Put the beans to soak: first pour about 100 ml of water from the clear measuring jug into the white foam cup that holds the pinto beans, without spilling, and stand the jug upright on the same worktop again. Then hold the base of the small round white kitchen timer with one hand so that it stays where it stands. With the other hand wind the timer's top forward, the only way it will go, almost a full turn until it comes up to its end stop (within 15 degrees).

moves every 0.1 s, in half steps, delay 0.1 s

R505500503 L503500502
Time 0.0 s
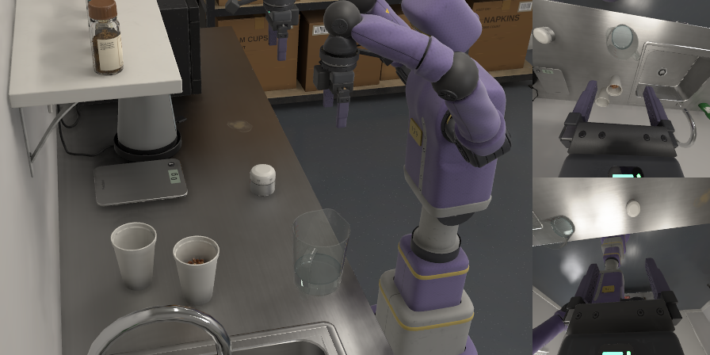C534 R507673631500600500478500598068e553650655 L532672560500600500523500403068e584647554

L504504500504496500500
L506512499510488499500e493514481
L506522494517478499500e494524465
R504502500 L508532491524470499500e500532455
L510540488530462498500e510534450
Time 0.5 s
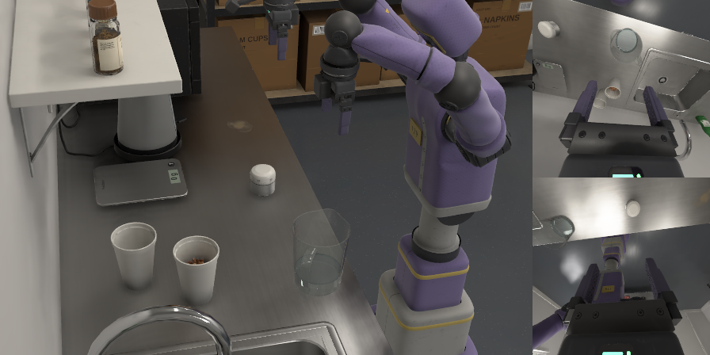C534 R507673631500600500478500598068e553650655 L533676559500599510534510407068e585649549

L510544485535454496500e516542441
L508546484539450498500e522550438
L507548485540450500500e528556440
L507548485540450497500e531560446
L505546484540450497500
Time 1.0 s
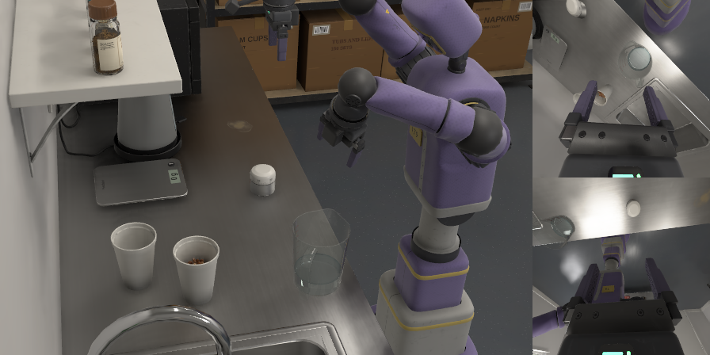C534 R507673630500600500478500598068e553650655 L534689555490590543571537440068e592662532

L505546484540450497500
L505544484540450497466
L505544482539450498500
L503546481539450498500
L503546481540450497500
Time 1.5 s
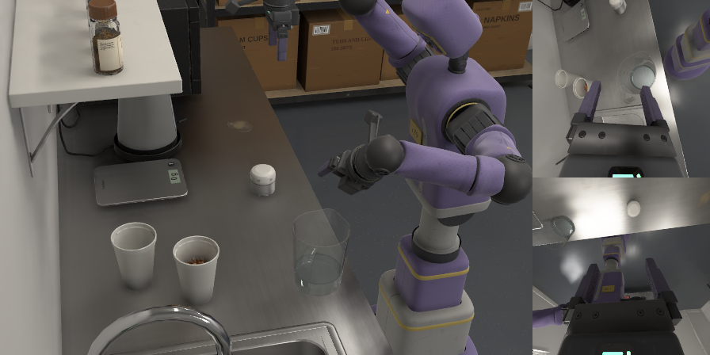C534 R507673630500600500478500597068e553650655 L535702549465569564588547497051e605679521

L504546479540450497500
L503544476539450498500
L503544476539450498500
L503544476540450497500e546538505
L503544476540450497500e540526508
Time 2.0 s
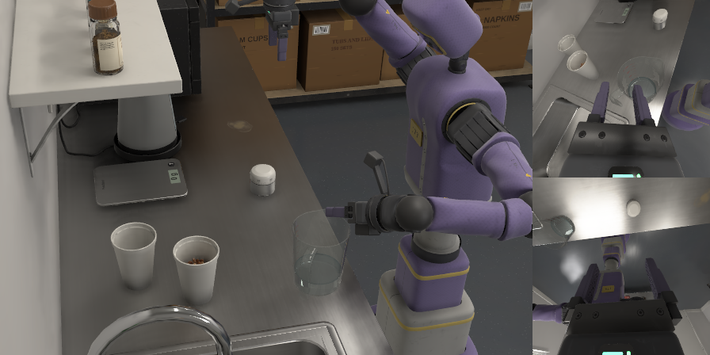C534 R507673630500600500478500597068e553650655 L535715542435544562576535555034e620696520

L503546476540450497500e537514509
L504546474539450498500e530512509
L504548474534456498500e519510507
L503548476527464498500e507512504
L505544482517476499500e499512502
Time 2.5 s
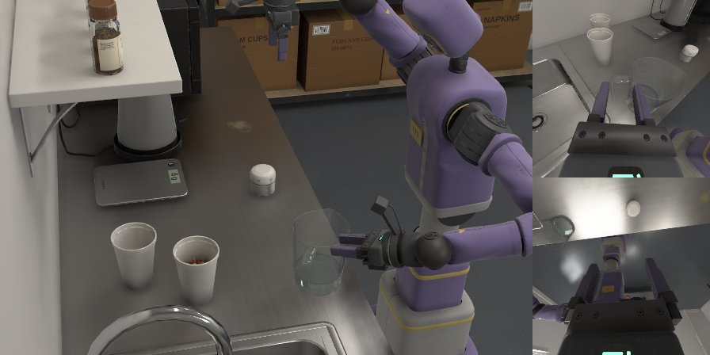C534 R507673630500600500478500597068e553650655 L535729534412527540543505590034e631701522

L505540489507490500500e494508498
L503524495
L501508498
L503498502
hold
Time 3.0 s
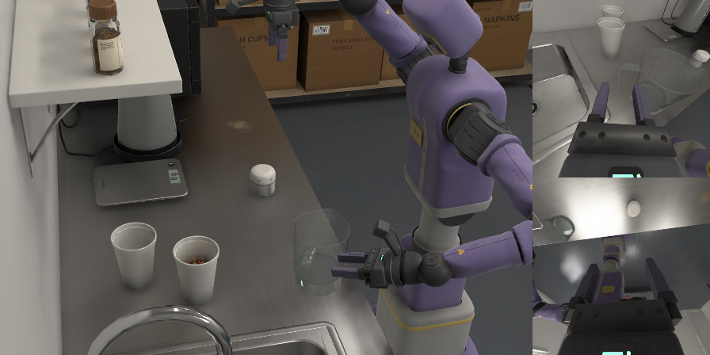C534 R507673630500600500478500597068e552650655 L535737531410525535536500593034e630704523

hold
L497506505e481492493
L489522507e462478485
L479534511
L472540511
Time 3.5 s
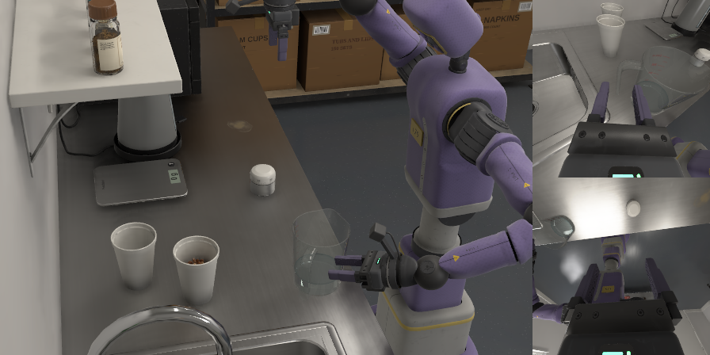C534 R507673630500600500478500597068e552650655 L533740532410525535536500593034e627702521

L464542513500498500500
Re497504493 L455542514e414500498
L453536518e429518505
L459526519e448522507
L469512516
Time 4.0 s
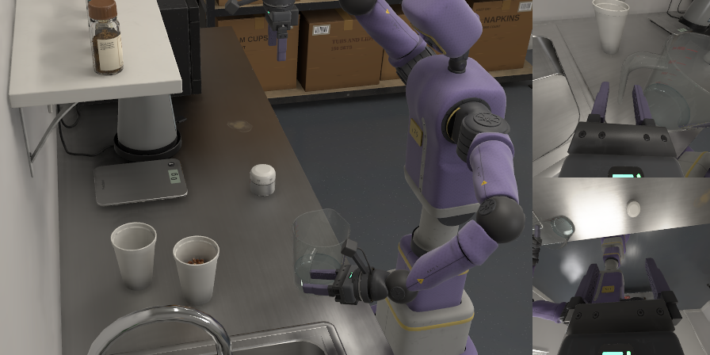C534 R507673630500600500478500598068e553650655 L522752536410526535536500593034e605699519

L478506512
L487502509
L495498504
hold
hold
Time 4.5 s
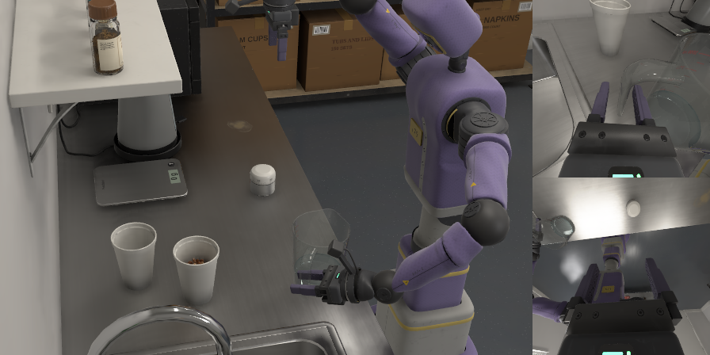C534 R507673630500600500478500598068e553649655 L517754538410526535536500593034e599701521

L503498502500500500466
hold
hold
hold
hold
hold
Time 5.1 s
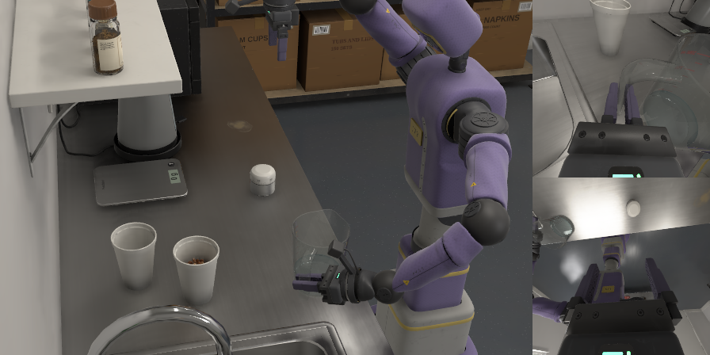C534 R507673630500600500478500598068e553649655 L517754537410525535536499593010e599701520

hold
hold
hold
hold
L502496504
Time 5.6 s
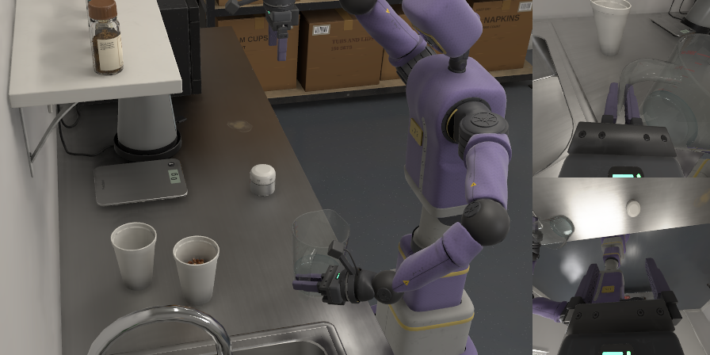C534 R507673630500600500478500598068e553649655 L517754537410526535536499593010e599701520

hold
hold
L502486504500500500500
L500474500501498498500
L494462491506494499500e514494497
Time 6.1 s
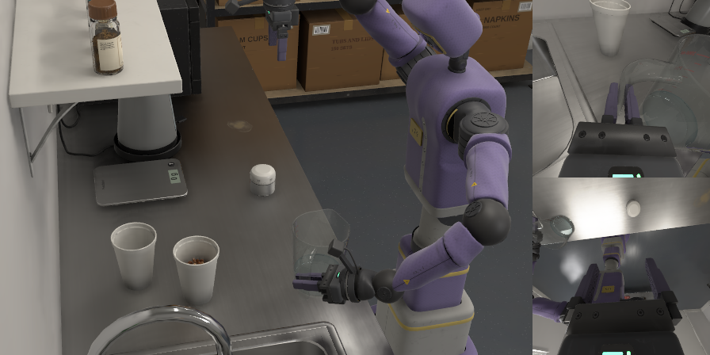C534 R507673630500600500478500598068e553649655 L517753538410526535536499593010e600701520

L485456479510490499500e508498498
L471460460508482498500e497500501
L457468444503476499500e476500504
L447478434503470499500
L443482426500466500500
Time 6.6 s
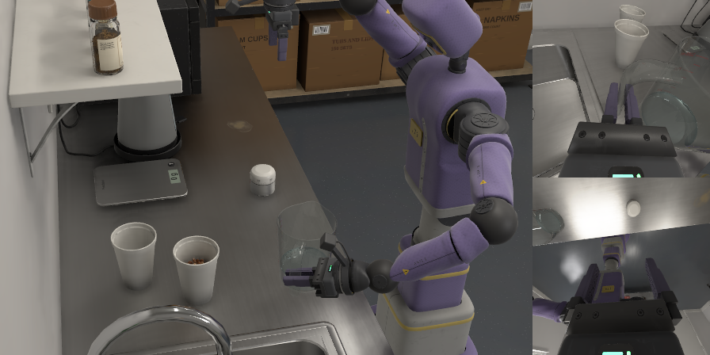C534 R507673630500600500478500597068e553650655 L510744528406526523523496597010e602700520

L443476429493468500500
L447468441486472500500
R507500504 L462468462485480502500e473528513
L478470479486488500500e484538514
L485472483486490500500e486536515
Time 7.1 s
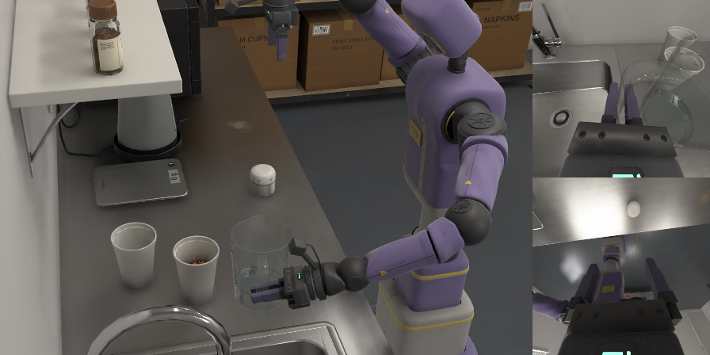C534 R507673630500600500478500598068e553650655 L494737510404526496497507600010e592704523

L484470485486488500500
L476462485479486499500
L469454485473486497500e458500518
L467450489472488496500e451484518
L467450493472490496500e447480521
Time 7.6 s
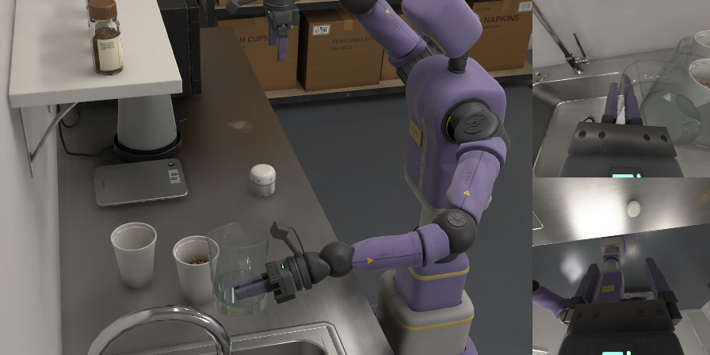C534 R507673630500600500478500598068e553649655 L487729502406525479486528595010e587710526

L465456499470492495500e446476525
L466460505470494495500e444474529
L469468509473496495500e448474534
L474476512477500495500e453478534
L483484513482500495500e462484530
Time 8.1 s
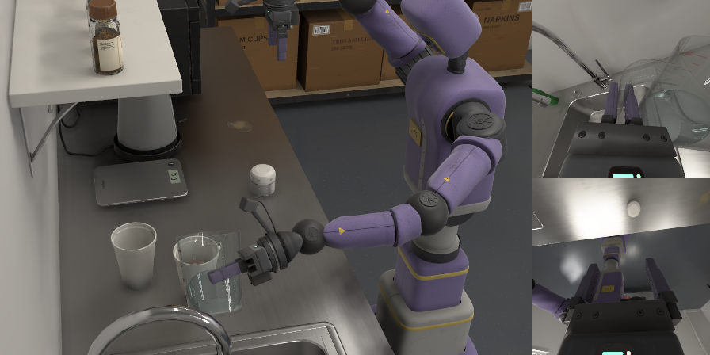C534 R507673630500600500478500598068e553649655 L476718500409522464481555581010e574704533

L490490512487500499500e467490526
hold
hold
hold
hold
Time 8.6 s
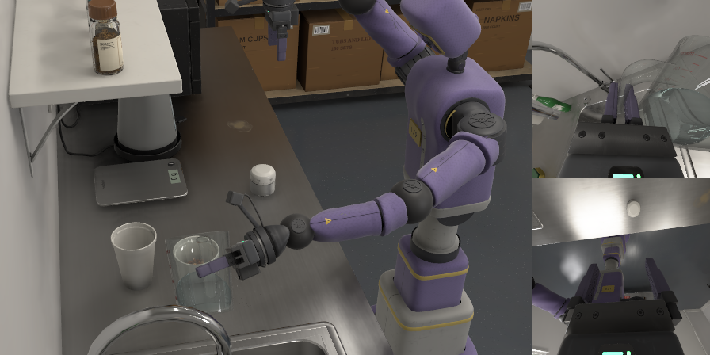C534 R507673630500600500478500598068e553649655 L472716501410520462482564575010e569702536

hold
L507492519492502495500
L507484530482502491500
L505480534480502494500e497490501
L501480532481502497500e491486506
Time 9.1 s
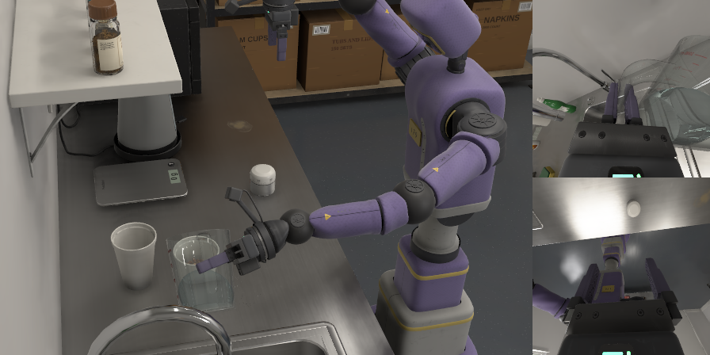C534 R507673630500600500478500598068e553649655 L472715503410521461486570570010e570701535

L500480531483500497500e489484510
L500478531483500497500e489484510
L502478527483500497500
L501480524486500496500
L502484520488502497500
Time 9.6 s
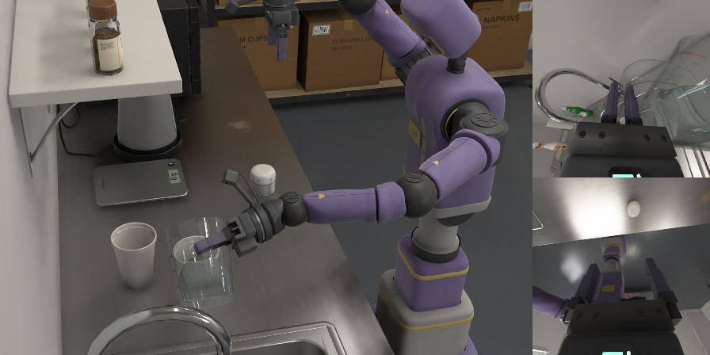C534 R507673630500600500478500598068e553650655 L471710510411517458489582556010e570697535

L503486518487502499500
L503490514491500499500
L502492511494500498500
L502492511494500498500
L504492512496500500500
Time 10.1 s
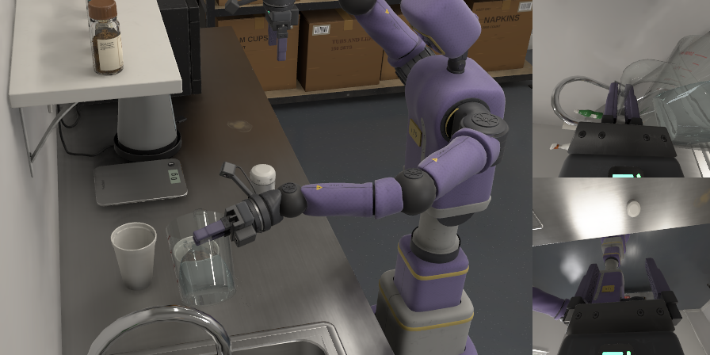C534 R507673630500600500478500598068e553650655 L470707513411514457491588547010e569696536

L505494510496500500500
L505494508496500500500e491492511
L504492509496500500500
L504492509494500498500
L504494509
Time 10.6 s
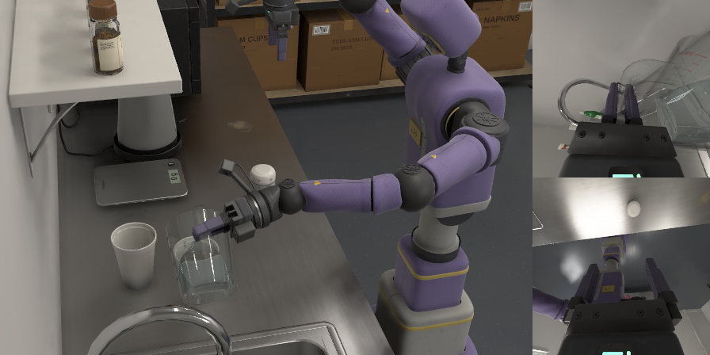C534 R507673630500600500478500598068e553649655 L470706515411513456492590542010e569694536

L505494508496500500500
L505494508496500500500
L504494509496500500500
L504494509
L504494509498500499500
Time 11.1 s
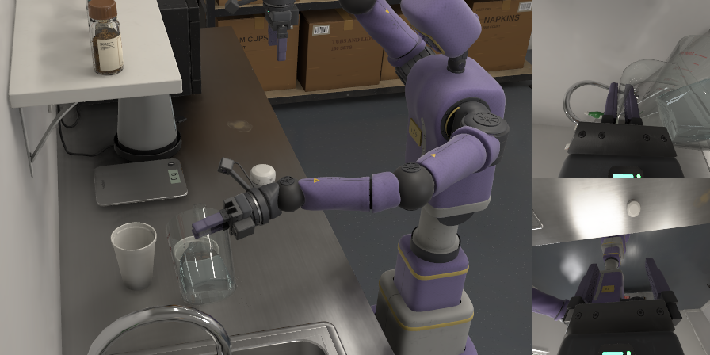C534 R507673630500600500478500598068e553649655 L469706516411512455493592538010e569694537

L505494508498500499500
L505494508497500501500
L503494507497500501500
L503496507498500499500
L506496506498500499500
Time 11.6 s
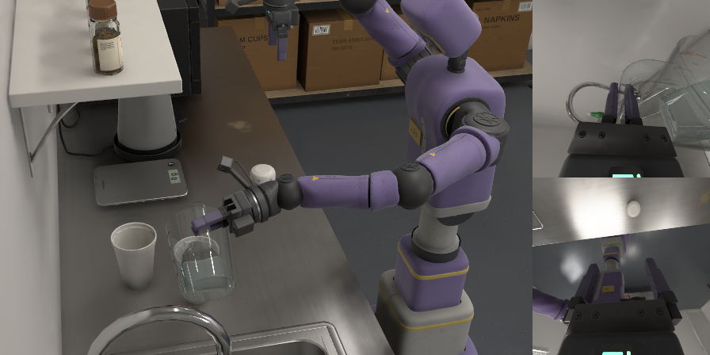C534 R507673630500600500478500598068e553649655 L469705517411511455494593536010e568693537

hold
hold
hold
hold
hold
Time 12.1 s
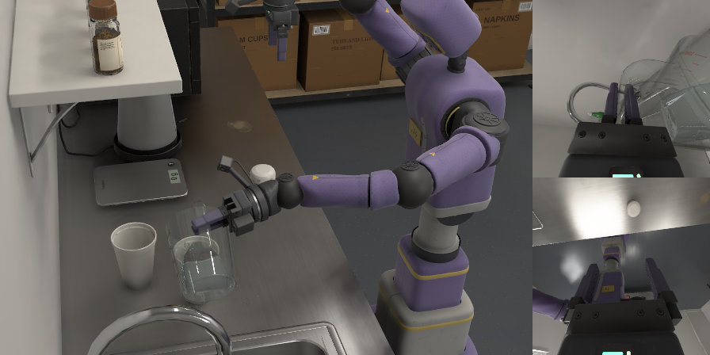C534 R507673630500600500478500598068e553649655 L469705517411511455494594535010e568693537

hold
L505498503
L507504493510500504500
L510510480522500507500
L513516472529500506500
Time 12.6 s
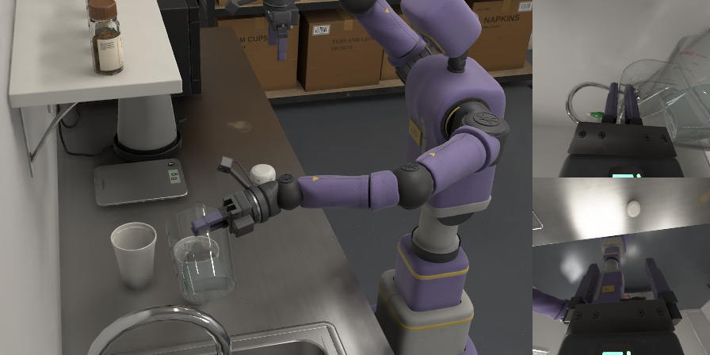C534 R507673630500600500478500598068e553649655 L469706516411512455493592538010e568694537

L515522469533500507500
L514526466533500507500
L514528466527498505500
L513520475520498506500
L511512486515500502500
